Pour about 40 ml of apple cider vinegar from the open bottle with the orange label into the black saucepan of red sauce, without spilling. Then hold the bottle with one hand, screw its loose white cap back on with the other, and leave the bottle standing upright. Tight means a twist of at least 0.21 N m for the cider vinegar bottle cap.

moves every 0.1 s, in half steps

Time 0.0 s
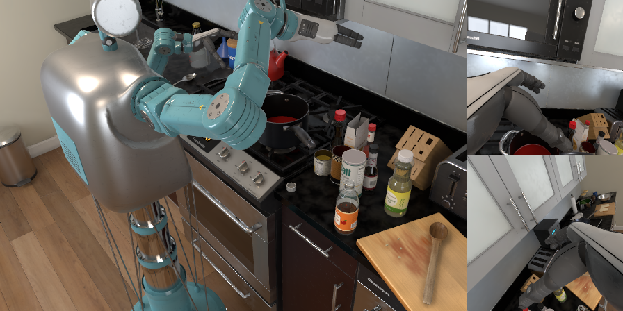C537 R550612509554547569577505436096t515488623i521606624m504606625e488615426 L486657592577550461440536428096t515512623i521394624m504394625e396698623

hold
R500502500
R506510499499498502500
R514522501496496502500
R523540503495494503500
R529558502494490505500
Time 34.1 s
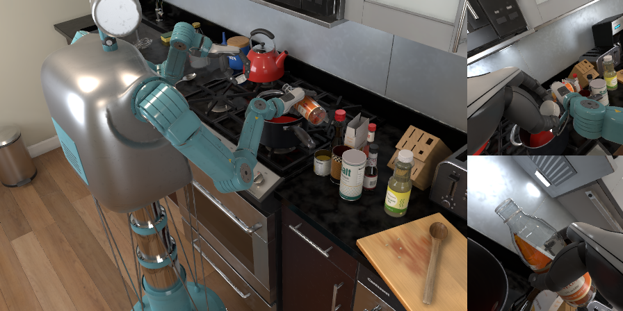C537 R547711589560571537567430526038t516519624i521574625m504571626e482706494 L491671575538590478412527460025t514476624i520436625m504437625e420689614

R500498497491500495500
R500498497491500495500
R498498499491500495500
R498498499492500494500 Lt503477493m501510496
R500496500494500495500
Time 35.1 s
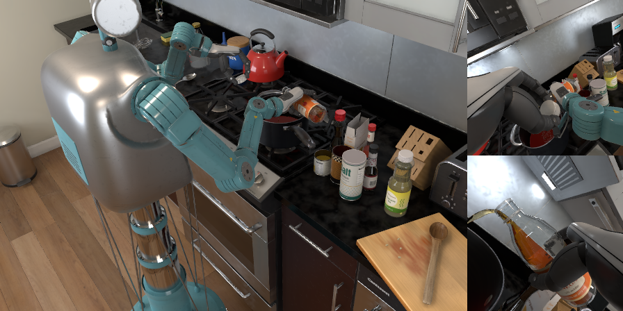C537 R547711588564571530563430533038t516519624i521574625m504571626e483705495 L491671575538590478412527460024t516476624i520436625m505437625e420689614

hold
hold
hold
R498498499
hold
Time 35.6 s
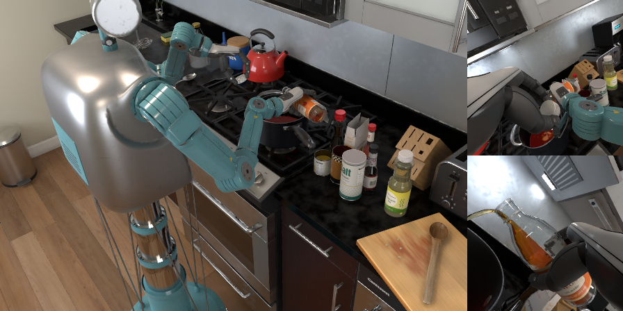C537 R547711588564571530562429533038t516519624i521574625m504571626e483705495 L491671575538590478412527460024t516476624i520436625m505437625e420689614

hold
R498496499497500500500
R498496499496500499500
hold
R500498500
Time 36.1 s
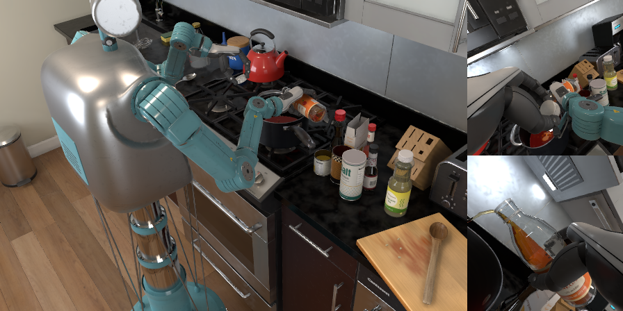C537 R547711588564571528562430534038t516519624i521574625m504571626e483705495 L491671575538590478412527460024t516476624i520436625m505437625e420689614

hold
hold
hold
hold
hold
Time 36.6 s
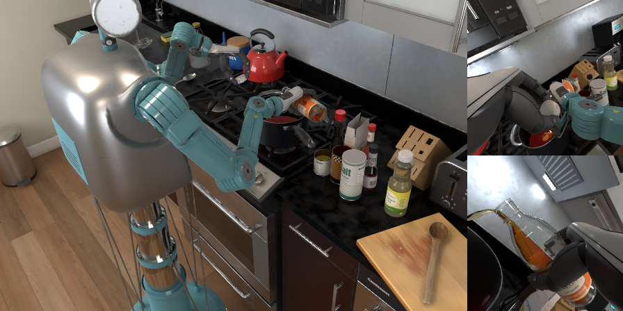C537 R547711588565571528562430534038t516519624i521574625m504571626e483705495 L491671575538590478412527460024t516476624i520436625m505437625e420689614

hold
hold
hold
hold
hold
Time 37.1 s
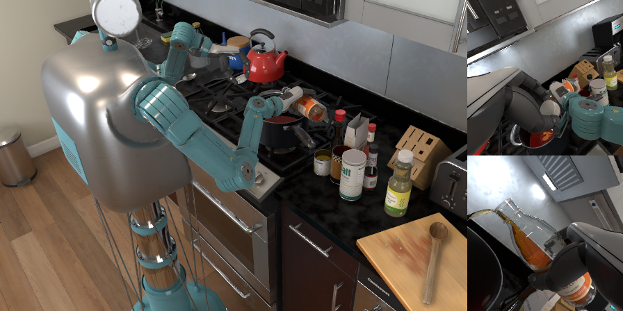C537 R547711588565571528562430534038t516519624i521574625m504571626e483705495 L491671575538590478412527460024t516476624i520436625m505437625e420689614

hold
R500498500498500499500
Lt500477493i500512496
hold
hold
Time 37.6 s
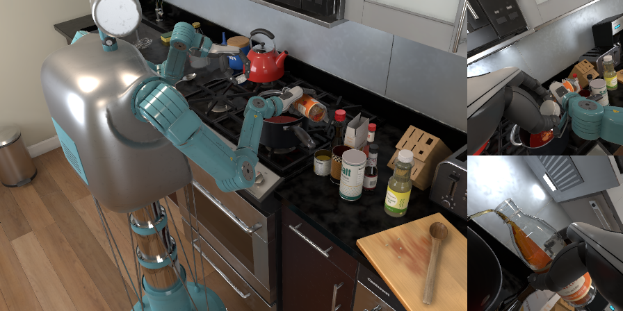C537 R547711588565571528562429535038t516519624i521574625m504571626e483705495 L491671575538590478412527460024t515476624i521436625m505437625e420689614

hold
hold
hold
hold
hold
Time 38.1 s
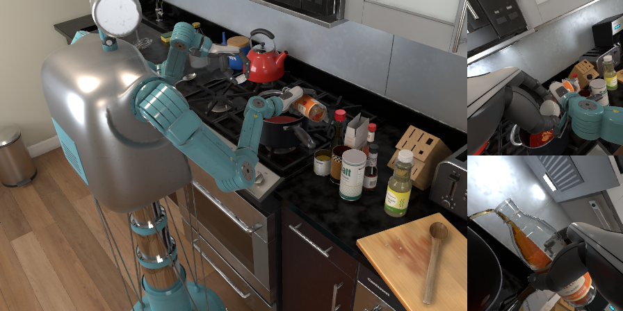C537 R547711588565571528562429535038t516519624i521574625m504571626e483705495 L491671575538590478412527460024t515476624i521436625m505437625e420689614

R500500500502500501500
R500500500503500502500 Lt502477493
R497502500505500504500
R497504500508500506500
R499502502509500507500
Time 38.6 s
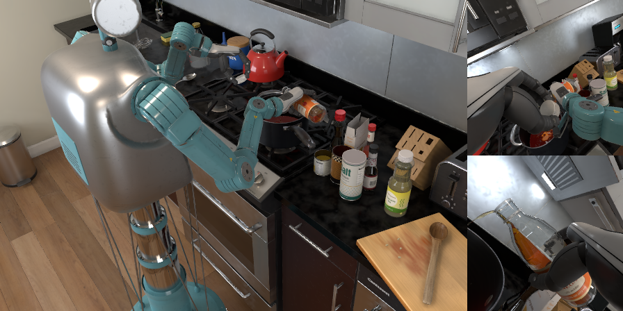C537 R547711588563571531564430532038t516519624i521574625m504571626e482705495 L491671575538590478412527460024t515476624i521436625m505437625e420689614

R500498500511500506500
R499496502511500506500
R499496502511500506500
R499494502509500507500
R497494500509500507500 Lt503477493
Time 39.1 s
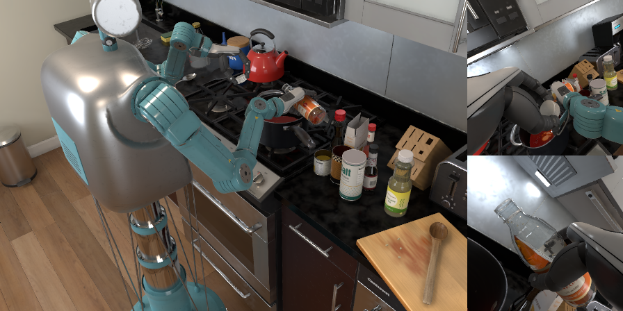C537 R547711588559572537568431526038t516519624i521574625m504571626e481706494 L491671575538590478412527460024t515476624i521436625m505437625e420689614

R497496500506500505500
R499498502503500502500
R500498500502500501500
R500498500
hold
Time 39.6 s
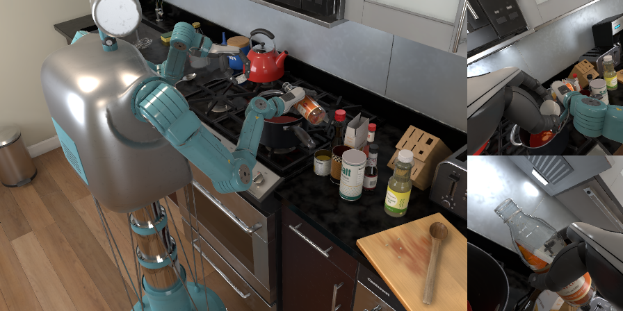C537 R547710589557572540570432523038t516519624i521574625m504571626e481706494 L491671575538590478412527460024t516476624i521436625m505437625e420689614

hold
hold
hold
hold
R500498500502500501500
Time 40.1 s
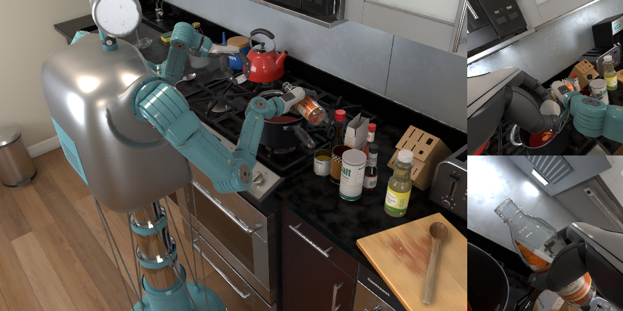C537 R547710589557572540570432523038t516519624i521574625m504571626e481706494 L491671575538590478412527460024t516476624i521436625m505437625e420689614

R499496502506500502500e504498498
R496492502509500505500
R493488502512500507500
R486482505515500510500
R481476505520500510500
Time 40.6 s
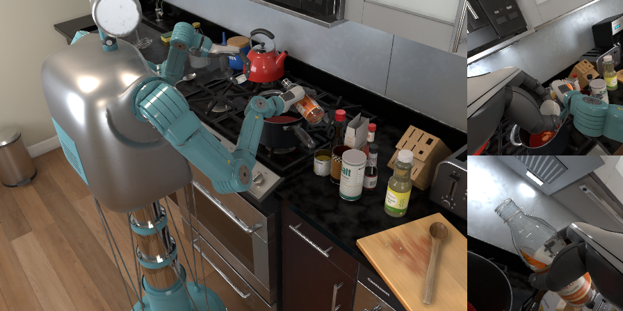C537 R546709589554571546572433518038t516519624i521574625m504571626e480707494 L491671575538590478412527460024t516476624i521436625m505437625e420689614

R469470504520498510500
R458468498520496510500e491506485
R447472489520496510500e487510477
R441480482519496508500e475516470
R433492473519496508500e460522461
